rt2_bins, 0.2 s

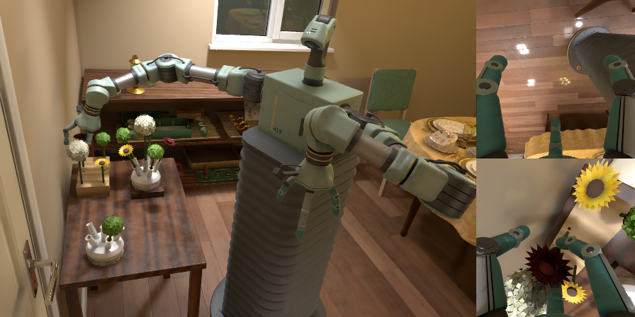R 528 -664 175, 30 -17 -94, -82 46 -34, 31, tips 0 -50 146, 9 4 146, -9 4 146. L 354 280 378, 0 0 -100, 0 -100 0, 142, tips 0 82 147, 71 -41 147, -71 -41 147. Base. Camera 1022 679 940, -62 -60 -50, -73 67 10

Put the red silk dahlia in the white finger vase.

0 119 147 155 128 128 128 227 128 128 128 128 128 128 128 128 128 128 128 128 128 128 128 0 128 128 128 128 128 128 128 128 128 128 128 128
